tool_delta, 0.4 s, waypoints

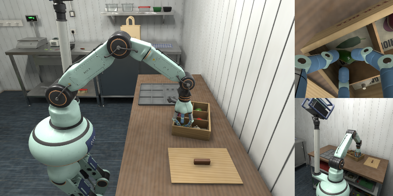R 180 615 810, 0 100 -1, 94 0 33, 26, tips 0 -17 146, 19 11 146, -21 12 147. Base. Camera 673, -1 49 87, 100 1 0

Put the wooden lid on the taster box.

R500500481500500500501t500496500i499500500m502499500 B500500500
